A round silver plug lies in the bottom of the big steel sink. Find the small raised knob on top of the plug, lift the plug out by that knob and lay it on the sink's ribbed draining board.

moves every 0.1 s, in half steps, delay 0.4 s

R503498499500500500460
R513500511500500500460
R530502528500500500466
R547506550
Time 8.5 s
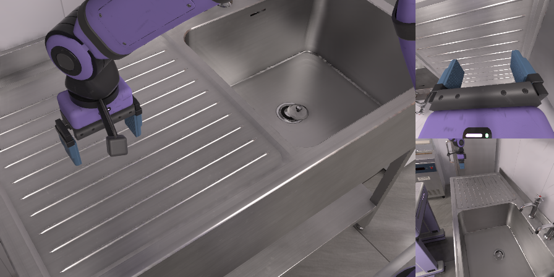C550 R463648368500600500419500441094e538534334

R563512566
R572516574
R573518577
R572520576
R572522576
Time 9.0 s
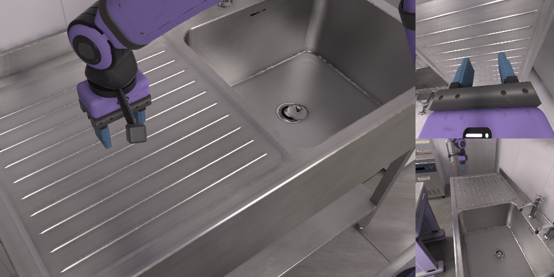C550 R470649376500600499419500441049e540533337

R574524575
R574526575
R572528576
R570528576
R570530574
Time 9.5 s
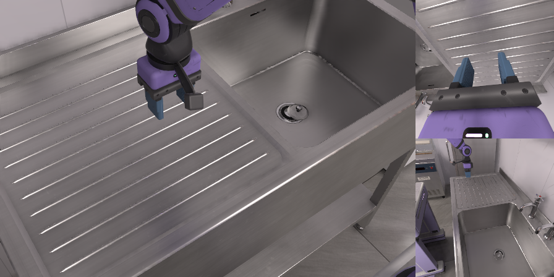C550 R491656400500600499419500441049e547534349

R570534574
R569536573
R570536574
R570538574
R569540571
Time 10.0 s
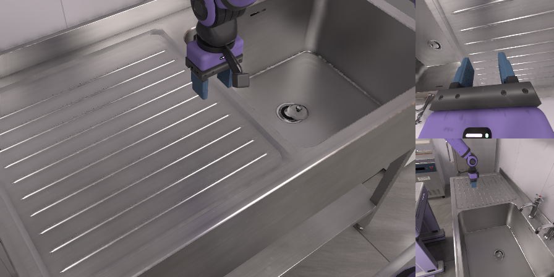C550 R510665421500600499419500441049e552539363

R569542573
R567546572
R566546570
R567548570
R566550568
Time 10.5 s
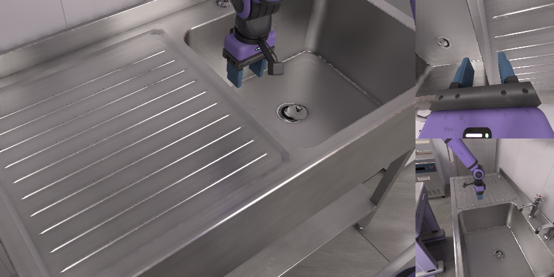C550 R529676442500600499419499441049e558548380

R563552566
R563554566
R563556566
R561558564
R559562563
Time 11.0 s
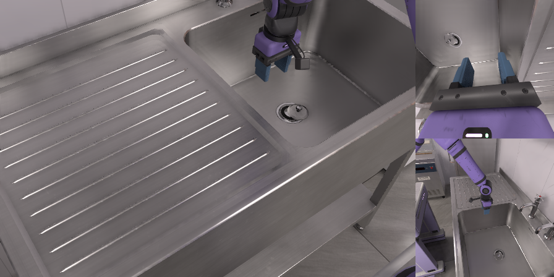C550 R547691462500600499419499441049e566562397

R558564562
R556566560
R555570557
R552576554
R547580550
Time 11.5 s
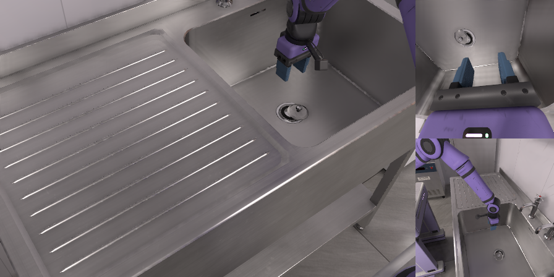C550 R561706478500600499419499441049e574576408

R544584547
R535584537
R525584529
R514568518
R508546507
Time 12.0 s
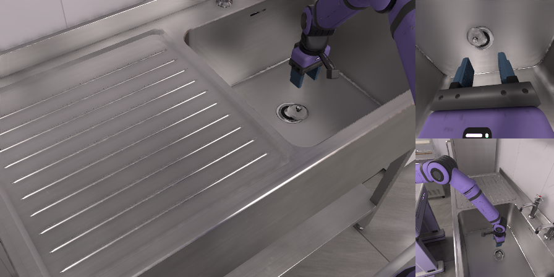C550 R575727494500600499419499441049e583600420

R502526501
R499512497
R498504499
hold
hold
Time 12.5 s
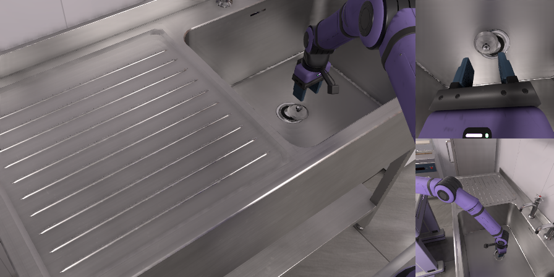C550 R581746500500600499419499441049e587624425

hold
hold
hold
R500494496
R498494495
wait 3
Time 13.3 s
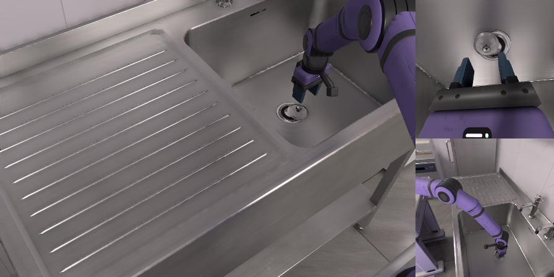C550 R581747500500600499419500441049e587625425

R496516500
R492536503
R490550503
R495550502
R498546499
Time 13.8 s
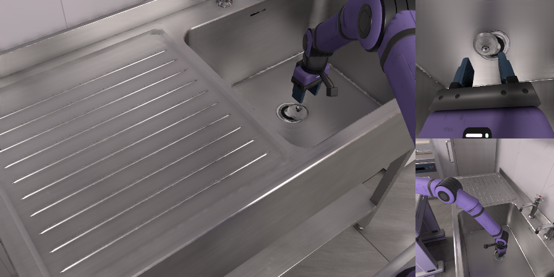C550 R580748500500600500419500441049e587626425

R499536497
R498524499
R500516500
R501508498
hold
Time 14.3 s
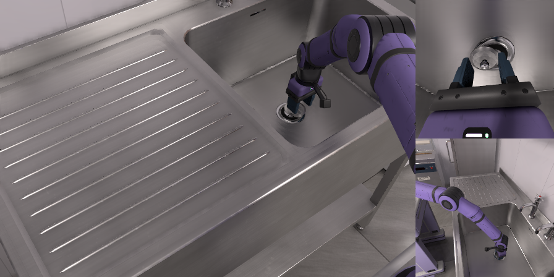C550 R579760501500600499419499441049e586638425

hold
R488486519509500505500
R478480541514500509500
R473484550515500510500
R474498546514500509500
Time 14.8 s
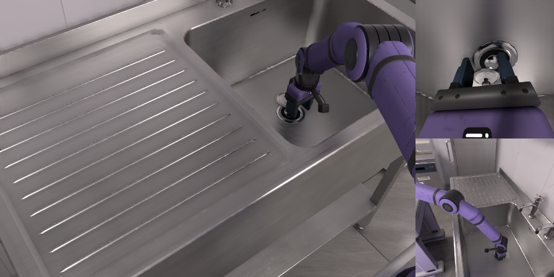C550 R579764501500600499419499441049e586643424

R478506535511500506500
R488510521
hold
hold
R500496500
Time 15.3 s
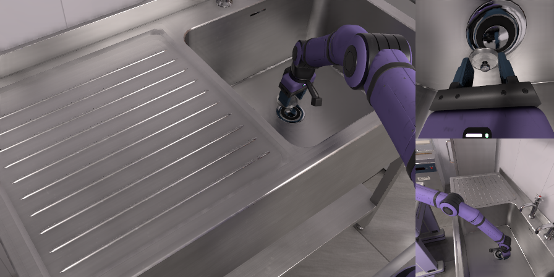C550 R573763512492599511419500441049e586650424

hold
hold
R499496497500500500460
R499496497500500500460
R501496498500500500463
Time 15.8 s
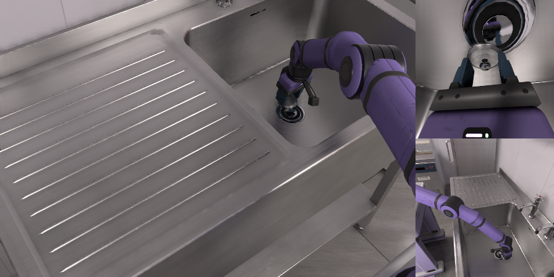C550 R572764514492599511419500441049e586654423

R501496498
hold
hold
hold
hold
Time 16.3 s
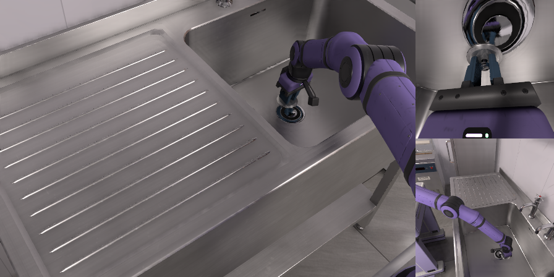C550 R572764514492599511419500441019e586654423

R499474497
R499450497
R499424497
R497408492
R491396490
R484392485
R478392479
R476394474
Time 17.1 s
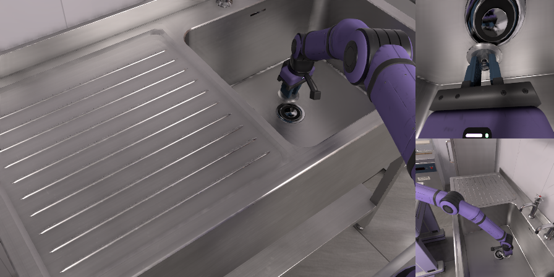C550 R572752513492599512419500441019e586637425

R471398470
R464404465
R456406458
R453410454
R448418450
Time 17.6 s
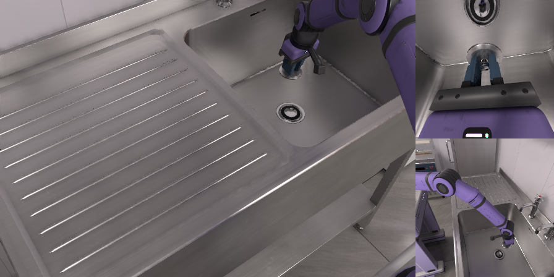C550 R567724509492599512419500441019e583606422

R441424446
R435430439
R434436437
R431444433
R427450432
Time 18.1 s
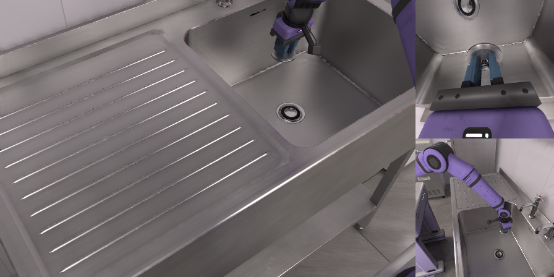C550 R555701497492599511419500441019e576582412

R427458432
R426462429
R425470427
R423474426
R425482427
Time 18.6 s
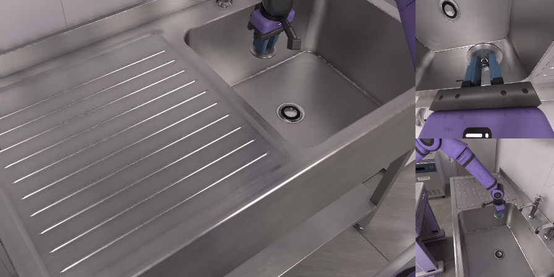C550 R536686480492599511419500441019e565565399

R421488425
R421494425
R423500426
R423506426
R423512426
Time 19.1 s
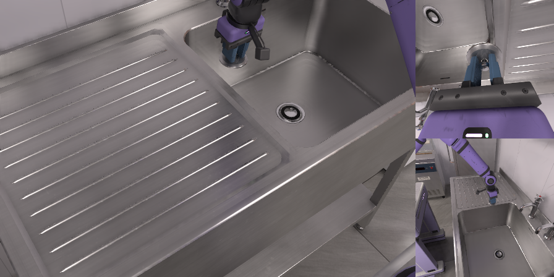C550 R518680462492599511419500441019e555558389

R430520431
R436530437
R450536451
R463540462
R480536480
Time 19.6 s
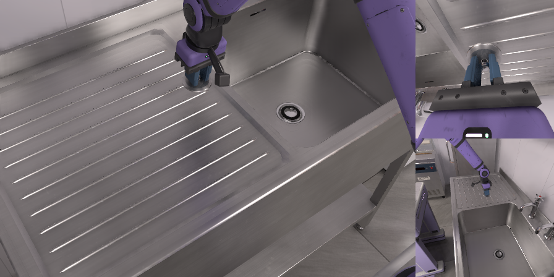C550 R495682440492599511419500441019e539556376

R493528491
R500518496
R501508498
R501502498
hold
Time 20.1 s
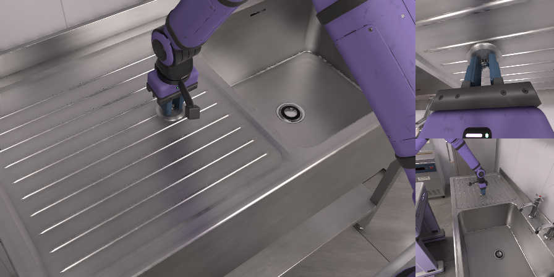C550 R485692430492599511419500441019e530561375

hold
R501502498500500500531
hold
hold
hold
hold
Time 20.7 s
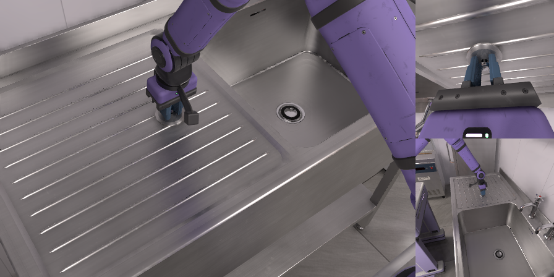C550 R485694430492599511419500441022e530562375

hold
R501476498
R501450498
R501428498
R503420499
R502418501
R500424500
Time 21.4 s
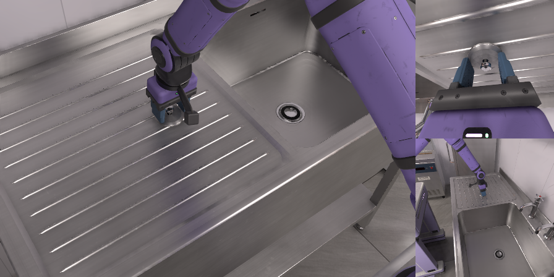C550 R485693430492599511419500441050e530561375

R501438498
R501456498
R501476498
R501490498
hold
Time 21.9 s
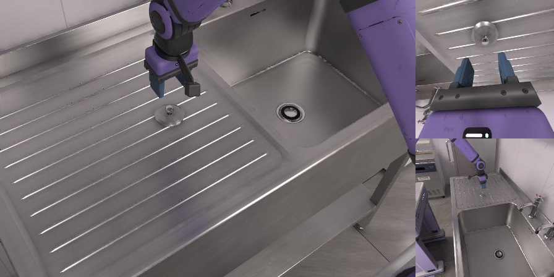C550 R485671430492599511419500441050e538549366

hold
hold
hold
hold
R503500499
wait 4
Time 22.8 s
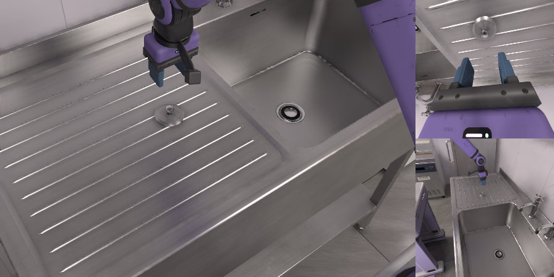C550 R485667430492599511419500441050e539547365

hold
hold
hold
hold
hold
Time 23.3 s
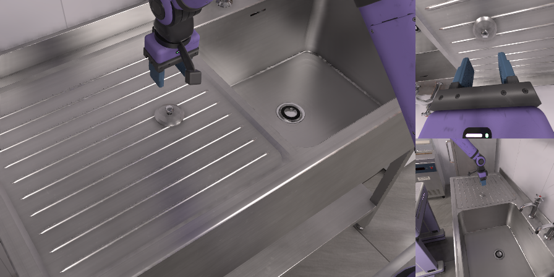C550 R485667430492599511419500441050e539547366

hold
hold
hold
hold
hold
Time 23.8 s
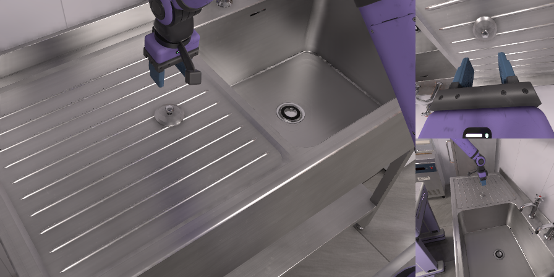C550 R485667430492599511419500441050e539547366

done
